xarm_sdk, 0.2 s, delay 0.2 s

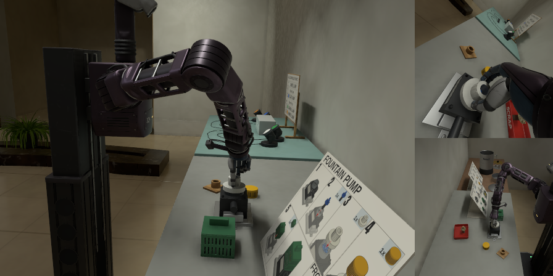R 399 -66 118, 0 0 -100, 18 98 0, 48, tips 13 9 104, 20 69 105, 5 70 105, -8 33 55, -18 33 50. Base. Camera 328 -1035 473, -2 97 -23, 100 2 3
arm.set_servo_cartesian([399.0, -65.8, 117.6, -179.9, 0.2, 169.3])
arm.set_gripper_position(503)
arm.move_thumb(13.0, 9.1, 104.4)
arm.move_index(19.9, 69.2, 105.0)
arm.move_middle(5.5, 69.6, 105.0)
arm.move_ring(-8.3, 33.4, 54.9)
arm.move_little(-18.0, 33.1, 50.1)
base.move(0.0, 0.0, 0.0)

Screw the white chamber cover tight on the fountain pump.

arm.set_servo_cartesian([397.9, -66.7, 117.4, -179.9, 0.2, 200.2])
arm.set_gripper_position(505)
arm.move_thumb(13.7, 8.6, 104.4)
arm.move_index(19.7, 69.3, 105.2)
arm.move_middle(5.5, 70.1, 105.6)
arm.move_little(-17.8, 33.2, 49.5)
base.move(0.1, 0.0, 0.0)
